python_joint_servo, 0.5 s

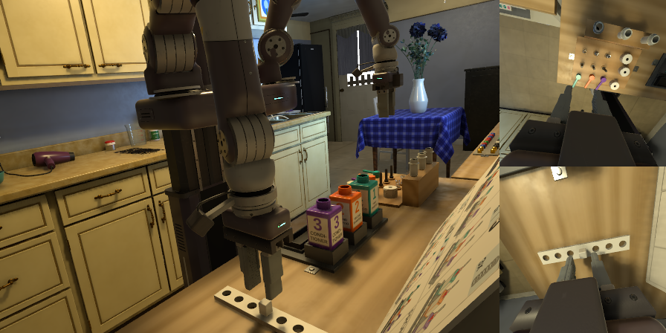R joints 22 56 24 92 1 10 -113, 405 -325 60, -1 1 -100, 100 0 -1, 32. L joints 41 18 31 108 1 23 -41, 312 403 228, 1 0 -100, 2 -100 0, 40. Torso joints 877. Base. Camera 715 -634 347, -69 69 -23, 72 68 -11
right.servo_j([0.378, 0.969, 0.412, 1.600, 0.021, 0.168, -1.970])
right.gripper.move(0.032)
left.servo_j([0.715, 0.321, 0.539, 1.885, 0.023, 0.395, -0.718])
left.gripper.move(0.040)
torso.move(0.877)
base.move(0.000, 0.000, 0.000)

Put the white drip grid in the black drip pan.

right.servo_j([0.380, 0.992, 0.418, 1.583, -0.023, 0.147, -1.937])
left.servo_j([0.714, 0.321, 0.539, 1.885, 0.021, 0.395, -0.715])
